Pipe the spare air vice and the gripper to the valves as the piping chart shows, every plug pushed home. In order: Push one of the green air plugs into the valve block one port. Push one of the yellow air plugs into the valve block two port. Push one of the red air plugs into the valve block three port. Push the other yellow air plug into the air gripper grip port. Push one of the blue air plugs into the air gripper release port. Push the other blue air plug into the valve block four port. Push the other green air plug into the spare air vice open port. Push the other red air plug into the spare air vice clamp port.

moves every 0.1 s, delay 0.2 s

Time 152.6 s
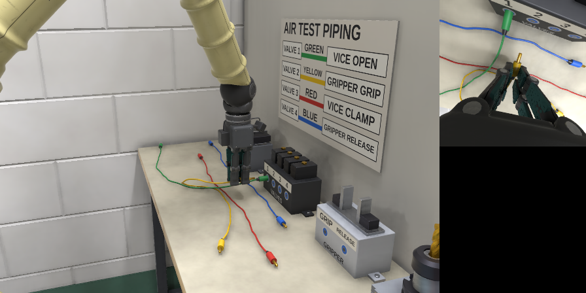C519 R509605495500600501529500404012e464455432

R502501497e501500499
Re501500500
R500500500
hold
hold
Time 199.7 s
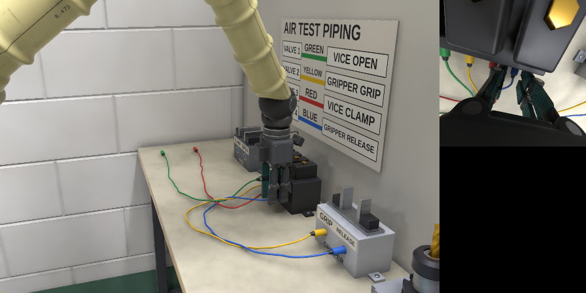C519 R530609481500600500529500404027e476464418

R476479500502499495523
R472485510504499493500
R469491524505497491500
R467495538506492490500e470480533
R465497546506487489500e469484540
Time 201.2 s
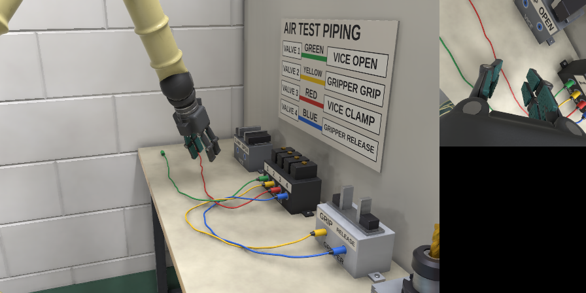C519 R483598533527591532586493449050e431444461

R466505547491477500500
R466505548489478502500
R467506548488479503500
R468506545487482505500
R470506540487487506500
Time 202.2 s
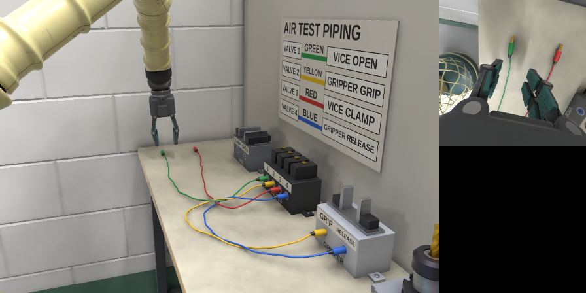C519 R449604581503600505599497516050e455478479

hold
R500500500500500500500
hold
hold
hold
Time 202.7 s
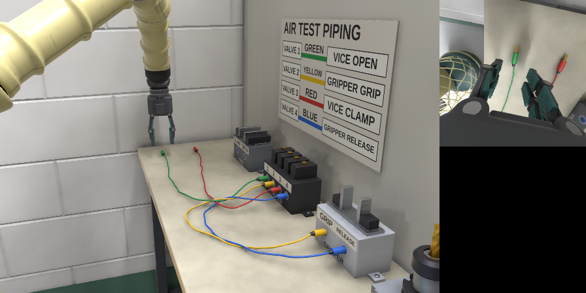C519 R446605584500600500599500517050e453482484

hold
R500505501500499500480
R500511502500497500500
R499518503500494500500
R499522504500492500500
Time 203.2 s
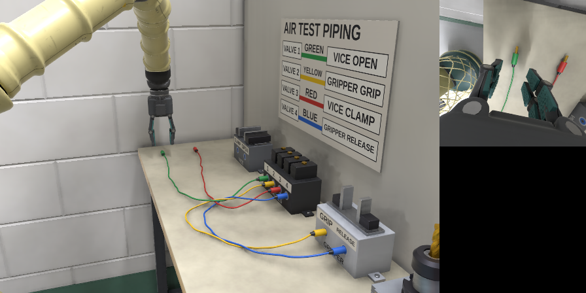C519 R446606585500600500598500518044e453482484

R499522503e506517507
R499518502500498500500e505513505
R500512501e501507504
R500508500
R500505500
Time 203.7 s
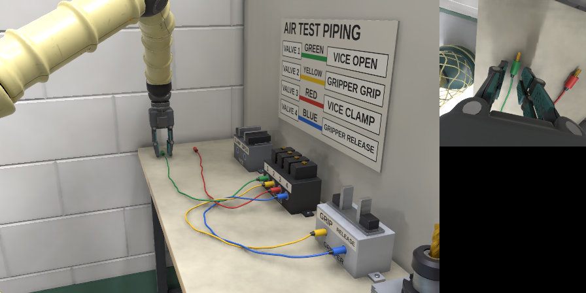C519 R446617586500600499596500527030e456490488

R500504500
hold
R500504500500500500490
R500504500500500500490
R500504500499500500490
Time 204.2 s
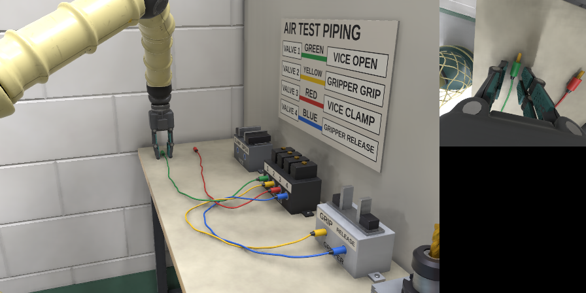C519 R446618586500600500596500527030e456491489

R500504500500500500480
hold
hold
hold
hold
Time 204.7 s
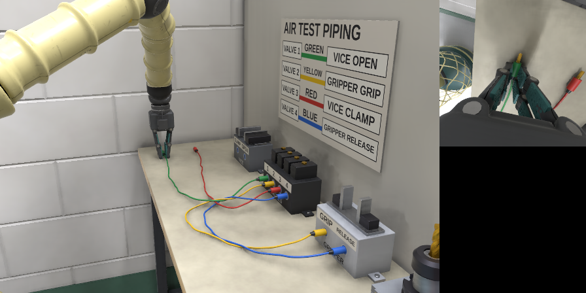C519 R446618586500600500596500527012e456491489

R501497498
R504489497499501500500
R509475493500504500500
R513466489500509500500
R519470482500518500500e503476479
R525480477500527500500e503478478
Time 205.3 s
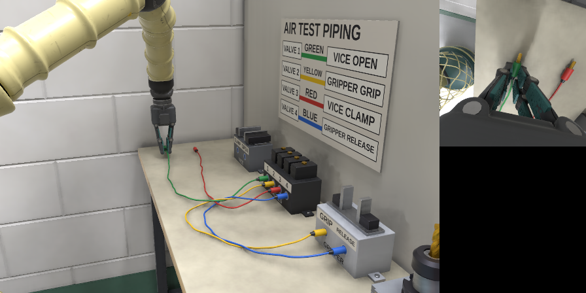C519 R449611584500600500597500522012e456487486

R529490474500532500500e501480481
R529495473499534500500e499482485
R528498473499535500500
R529499474500535500500
R530500474500534500500
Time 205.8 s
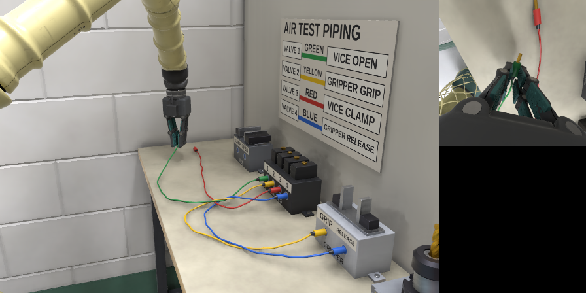C519 R463603571500600500594500467012e457475475

R530501474500534500500
R530501476500534499500e498491492
R529501476499532499500
R529503478499527500500
R528503480500520500500
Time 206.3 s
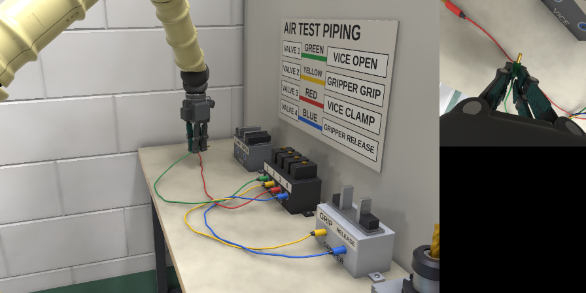C519 R480604556500600500554500416012e455468469

R525504482500512500500
R520503486500506499500
R514502491
R508501495
R504501497
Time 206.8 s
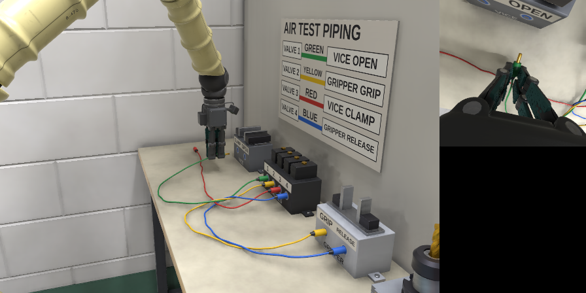C519 R493606547500600500529500404012e458467465

hold
hold
hold
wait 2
R503502504
R507505508
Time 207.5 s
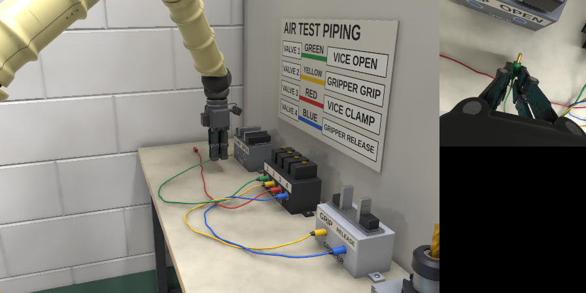C519 R495606546501600500529500404012e459467464

R511509512
R513510513
R513507511e509515505
R513503508
R511501504
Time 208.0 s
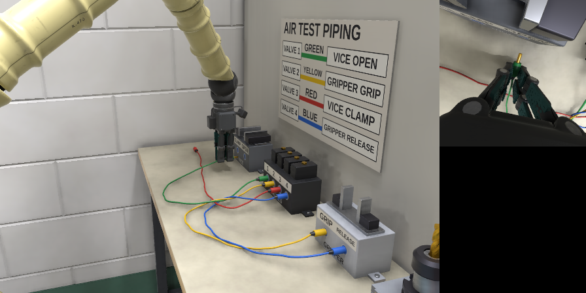C519 R500610551501600500529500404012e461473468

R509500503
R508500503
R509499503
R510499503
R512500504
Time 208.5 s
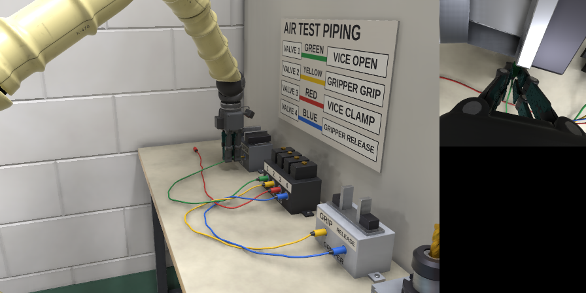C519 R505610553501600500529500404012e464477468

R510500503
R510500503
R508500503
R506500502
R504500502
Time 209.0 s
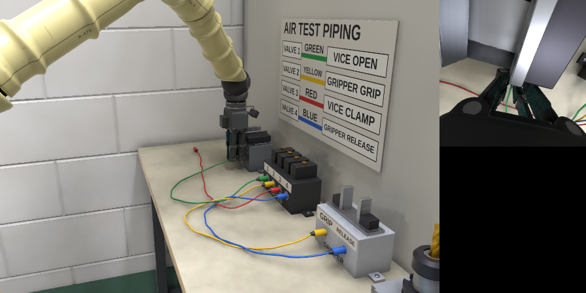C519 R508610554500600499529499404012e466480469

R501500501
R500500500
R499500500
hold
hold
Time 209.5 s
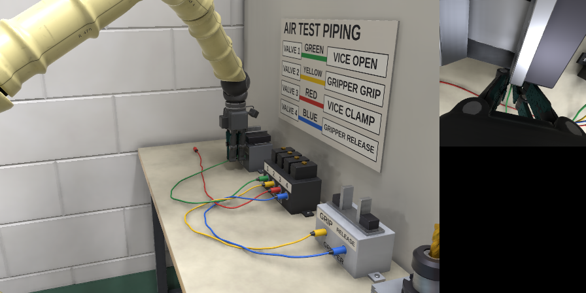C519 R508610554500600500529500404012e465479469

hold
R499500500
R498500500
hold
hold
R498500500500500501515
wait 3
R499497500
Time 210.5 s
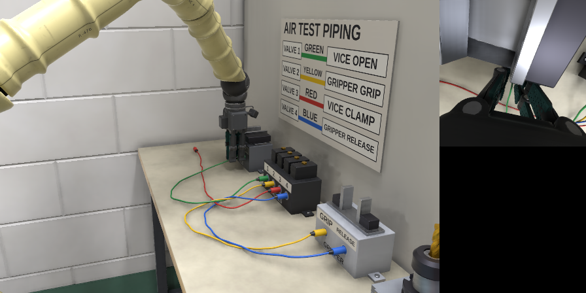C519 R508610554500600500529500404027e465479469

R498491500
R493485498
R486479496
R480481498500499500523
R477488505499497500500
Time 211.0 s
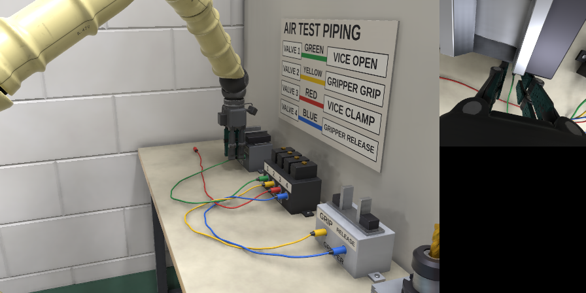C519 R507607554500600500529500404027e464476468

R477495514499490500500e494498505
R479499522500480500500e501506506
R482501524500473500500e505512507
R484502524500469500500
R486503524500468501500
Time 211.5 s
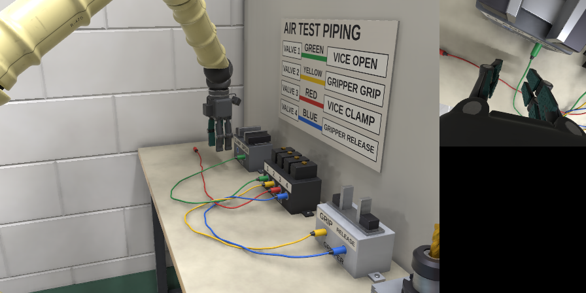C519 R495601559501600500545500411050e460472468

R487502523500468501500
R487503523500467500500
R487502523500467500500
R487502524500468500500e507519509
R487503524500468500500
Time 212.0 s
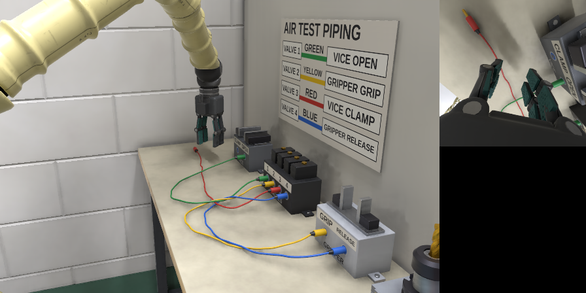C519 R487602572500600499588499453050e463481473

R487503523501469500500
R486503524501471500500
R487502523500477500500
R488502522500485500500
R490502517500492500500
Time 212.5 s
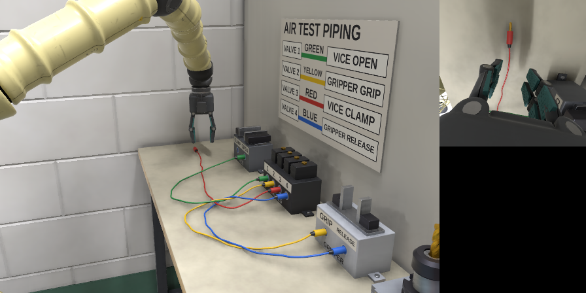C519 R480604585500600500599500512050e465491479

R493501512
R496500507e499505503
hold
hold
hold
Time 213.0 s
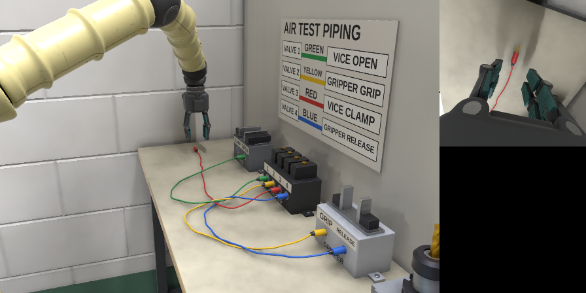C519 R475604593501600499596500527050e462496486

hold
hold
hold
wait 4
R500505500500500500480
R499511502
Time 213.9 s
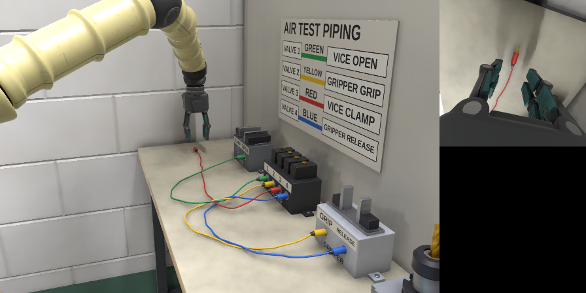C519 R475605593501600499596500526050e462496485

R498518503
R497522504
R498522503
R499519501
R500512500
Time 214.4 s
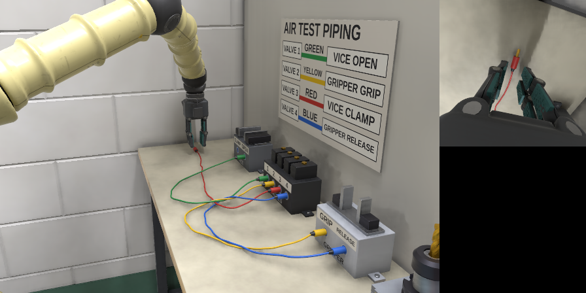C519 R475612595500600499596500526030e462501488

R500507500
R500504500
R499503500
R499504500500500500470
hold
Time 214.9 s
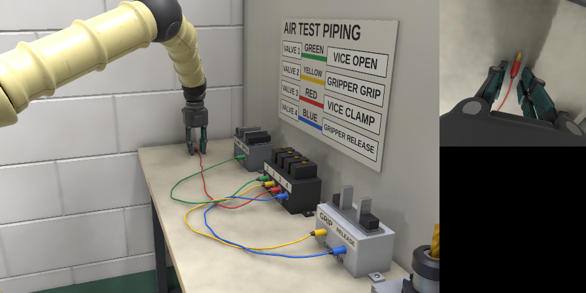C519 R475618595501600499596500526030e462504490

hold
R501503500
hold
hold
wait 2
R501497499
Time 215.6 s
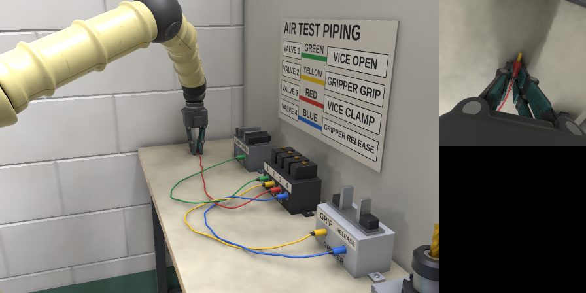C519 R474618595500600500596500527012e462504490

R502490498500501500500
R502479496500504500500e502488492
R502472493500509500500
R503474489500519500500
R504480486500528500500
R505486484500531500500
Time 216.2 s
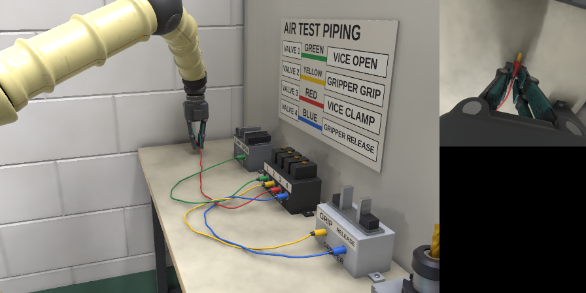C519 R475611593500600500598500520012e463498486

R507490481500532500500
R507494480500532501500e497482490
R507497480500532501500e497484491
R507500480499532500500e494484494
R508500480499532500500
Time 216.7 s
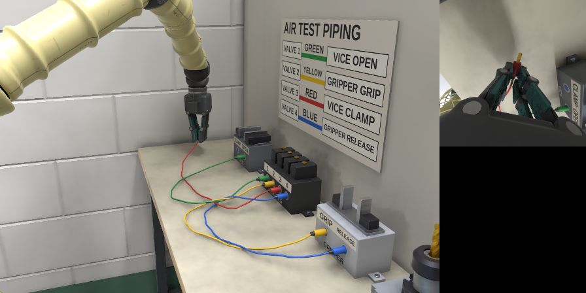C519 R478603583500600500593500462012e459485481

R508501480500532500500
R510501480500532500500
R511502480500528500500
R511503482500524500500
R511504483499516500500e500495495
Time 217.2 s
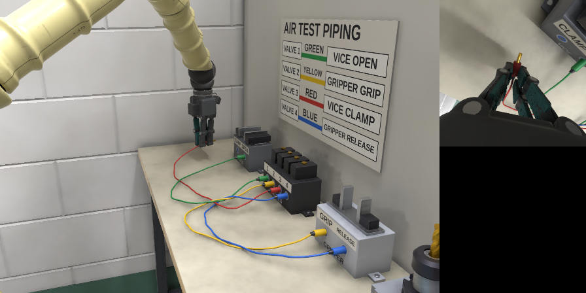C519 R483604572500600500553500415012e455477478

R510503484499508500500e504497493
R508502488e504498493
R505501492e503499495
R502501497e501500498
hold
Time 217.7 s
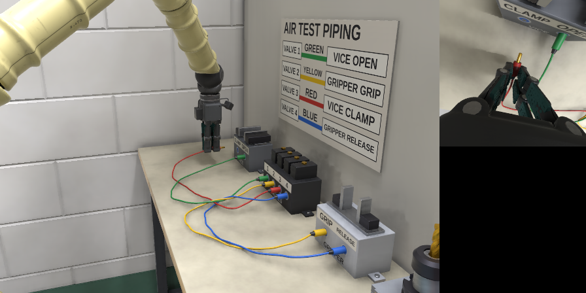C519 R489606563500600500529500404012e456474475

R500500500
hold
hold
hold
R503503504
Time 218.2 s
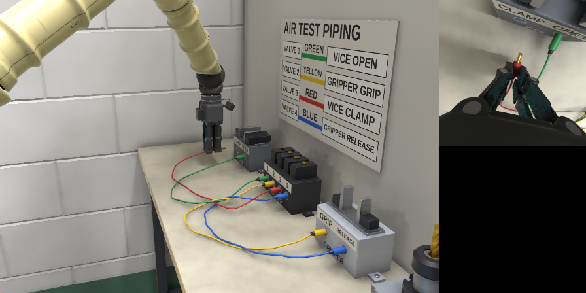C519 R490606562500600500529500404012e456474474

R507506508
R510509511
R512509512
R513506510
R513503507
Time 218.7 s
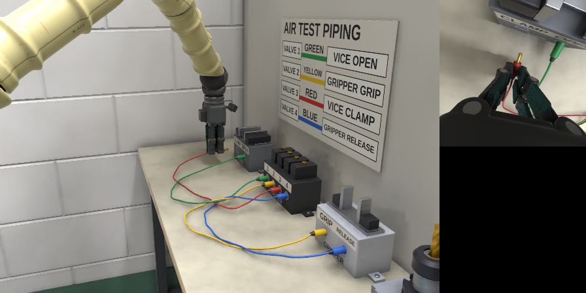C519 R492608565500600499529500404012e457478477

R512501505501500499500
R510500503
R508500503
R508500503
R509500503
